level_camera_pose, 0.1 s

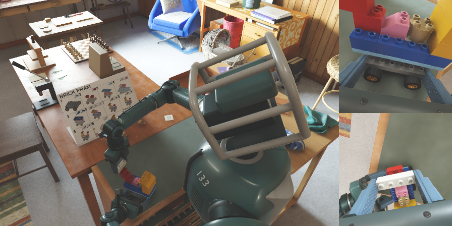R -217 880 719, 0 100 0, 41 0 91, 63. L -151 1017 656, 37 44 82, 91 -1 -41, 95. Base. Camera 1055, -1 64 77, 100 1 0
R446720430500600500541500591063 L462754414537544582591499459095 B500500500

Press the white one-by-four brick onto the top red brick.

R445720430500600500541500591054 L462755414537544582591499459083
